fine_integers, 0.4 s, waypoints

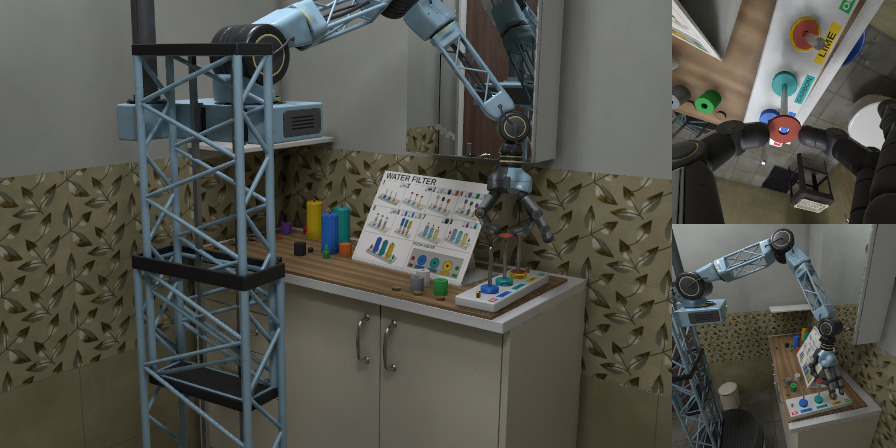R 605 -399 1034, -14 -3 -99, 26 -96 -1, 28, tips 0 -27 158, 30 106 170, 0 25 160, -30 106 170. Base. Camera -1349 -1188 1493, 81 55 -20, 56 -83 0
60465,-39900,103358,30921,4175,-2200,2846,0,-2686,15840,3034,10620,17044,0,2490,16028,-3034,10610,17004,0,0,0

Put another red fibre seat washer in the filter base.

60564,-39878,101814,30907,4169,-2185,1381,0,-2484,15731,3034,10608,17046,0,2090,15908,-3034,10661,17018,3,0,-1
